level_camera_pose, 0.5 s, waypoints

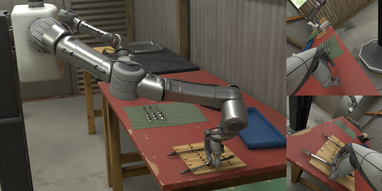R 210 658 1269, -1 100 -1, -27 0 96, 0, tips 18 39 122, 21 60 122, 7 48 75, -11 43 66. L -120 602 2062, 0 100 0, -36 0 93, 26, tips 14 -22 134, 17 -80 135, 7 -47 80, -10 -43 72. Base. Camera 680, -1 31 95, 100 4 0
R553664567499600499473500596000t500500500i500500500m500500500r500500500 L470650766500600500464500593026t500500500i500500500m500500500r500500500 B500500500

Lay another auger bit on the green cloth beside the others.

R553655567499600500473500596000t501515493i502486492m500500494r500502494
